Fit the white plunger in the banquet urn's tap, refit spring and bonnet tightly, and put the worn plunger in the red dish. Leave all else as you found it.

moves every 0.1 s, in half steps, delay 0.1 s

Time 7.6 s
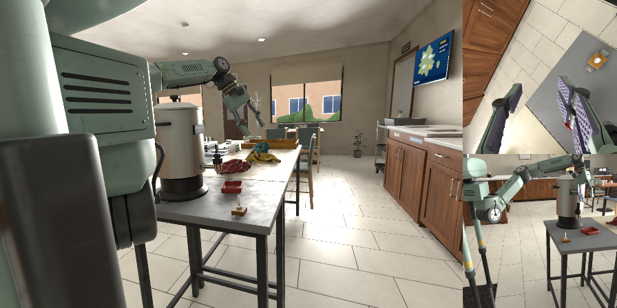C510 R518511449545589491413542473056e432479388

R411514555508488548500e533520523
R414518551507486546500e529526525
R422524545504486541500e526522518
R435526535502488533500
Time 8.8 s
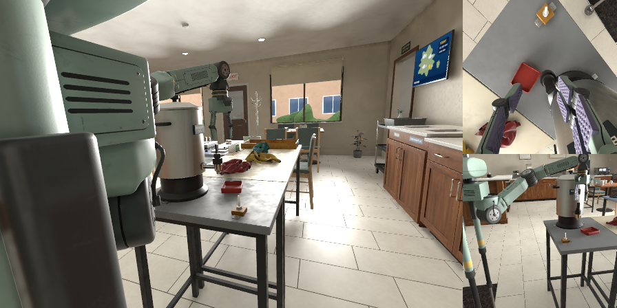C510 R490518465500600500409500459056e441484394

R467518506
R472530506500502500500
R483546502
R492564502500502500500
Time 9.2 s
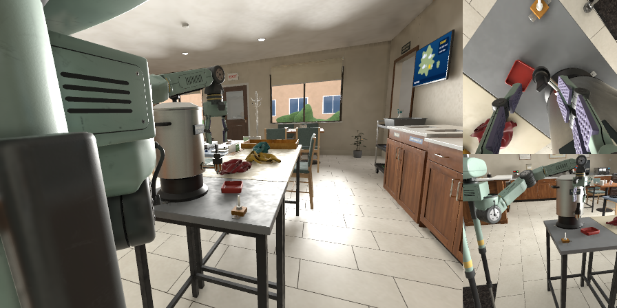C510 R484523466500600500408500461056e437485394

R498570501
R500570500
R502558499
R500546500
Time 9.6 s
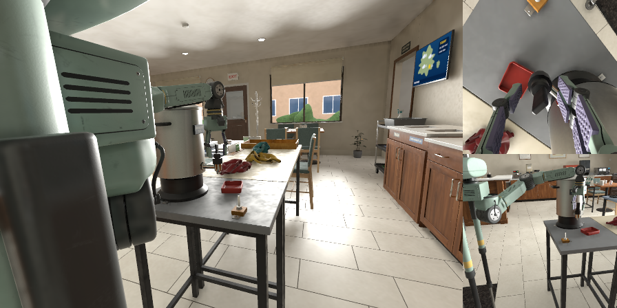C510 R484538466500600500408500461056e431491395

R500526500
hold
hold
R500500500500500500474
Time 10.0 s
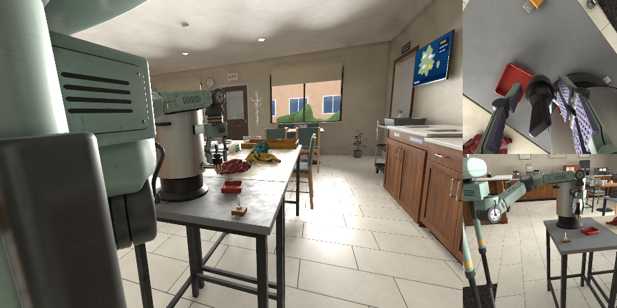C510 R484543467500600500408500461056e429493395

hold
hold
hold
hold
